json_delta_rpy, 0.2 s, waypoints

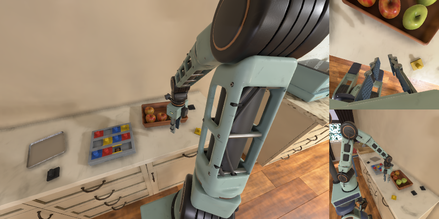R 393 -77 98, 0 1 -100, 55 -84 -1, 30. Base. Camera -1 110 637, 70 -22 -68, -30 -95 0

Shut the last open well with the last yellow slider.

{"arm": {"position": {"x": -0.8, "y": -63.7, "z": 0.0}, "rotation": {"roll": -0.5, "pitch": 0.2, "yaw": 5.5}}}
